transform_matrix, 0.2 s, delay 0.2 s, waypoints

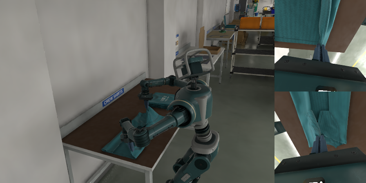R 453 -144 974, -6 -1 -100, 100 5 -6, 3. L 364 310 863, -19 0 -98, -98 0 19, 4. Base. Camera -320 1488 1829, 43 -82 -37, -89 -45 -5
right matrix: -0.054 0.997 -0.062 0.453 0.999 0.054 -0.006 -0.144 -0.002 -0.062 -0.998 0.974; gripper: 0.003
left matrix: 0.002 -0.982 -0.191 0.364 -1.000 -0.003 0.001 0.310 -0.002 0.191 -0.982 0.863; gripper: 0.004
base: 0.000 0.000 0.000

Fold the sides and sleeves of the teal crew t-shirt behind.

right matrix: -0.030 0.992 -0.125 0.498 1.000 0.030 -0.002 -0.144 0.002 -0.125 -0.992 0.934
left matrix: 0.002 -0.961 -0.276 0.375 -1.000 -0.004 0.005 0.311 -0.006 0.276 -0.961 0.855; gripper: 0.003
